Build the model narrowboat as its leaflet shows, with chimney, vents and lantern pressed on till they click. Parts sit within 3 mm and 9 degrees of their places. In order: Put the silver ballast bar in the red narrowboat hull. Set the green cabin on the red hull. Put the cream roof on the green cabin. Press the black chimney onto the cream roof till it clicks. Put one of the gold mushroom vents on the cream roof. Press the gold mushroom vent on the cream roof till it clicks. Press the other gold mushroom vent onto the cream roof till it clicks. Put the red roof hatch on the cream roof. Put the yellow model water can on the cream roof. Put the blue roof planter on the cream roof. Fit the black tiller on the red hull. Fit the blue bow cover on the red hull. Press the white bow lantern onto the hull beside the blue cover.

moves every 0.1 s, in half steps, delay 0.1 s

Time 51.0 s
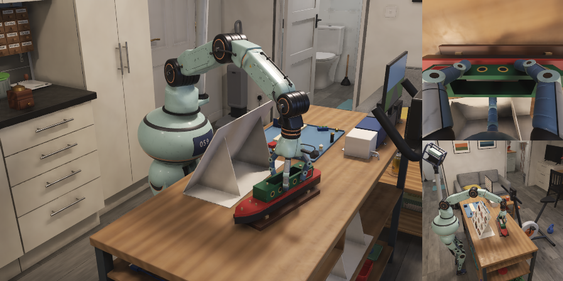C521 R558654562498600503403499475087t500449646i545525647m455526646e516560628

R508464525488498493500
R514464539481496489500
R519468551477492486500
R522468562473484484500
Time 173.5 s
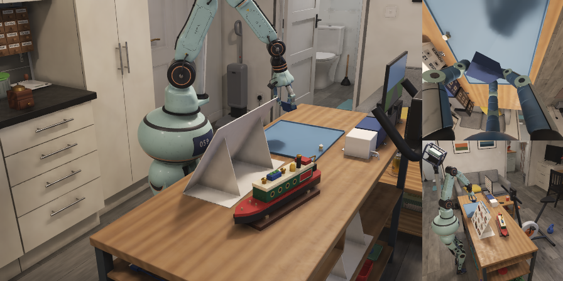C521 R579633701523597505472502596040t500448647i513509650m487509650e505510697

R502472382502558496500
R500476380504560498500
R500480382504560502500
R498482380505560510500
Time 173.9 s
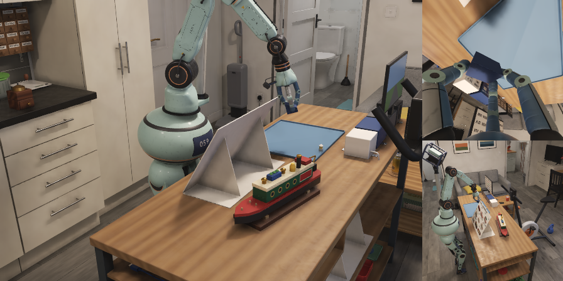C521 R579627675526597498515498599040t500448647i513509650m487509650e500508691

R496484377507560516500
R492488379507558516500
R488490377505560516500
R482492379505560512500
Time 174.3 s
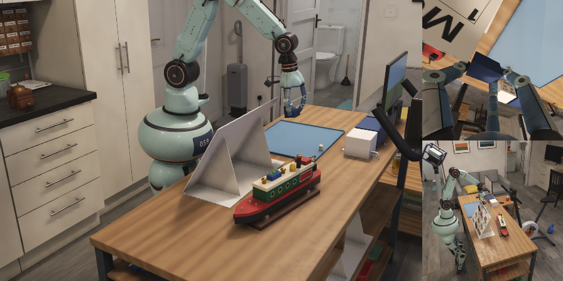C521 R577624645512599494561497579040t500448647i513509650m487509650e506512681

R478496378504560506500
R474498380502560502500
R470500382502560498500
R465504384500558496500
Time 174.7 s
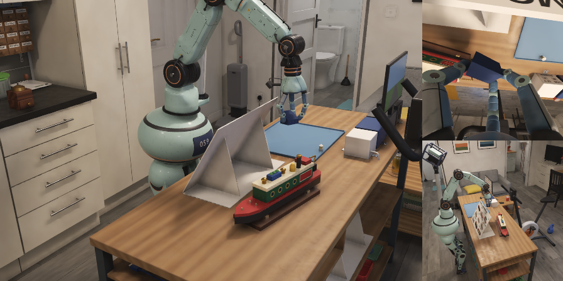C521 R572623619507600494590496544040t500448647i513509650m487509650e508517670

R459506385500558498500
R457508387500558498500
R455512389500558496500
R453512389500560496500
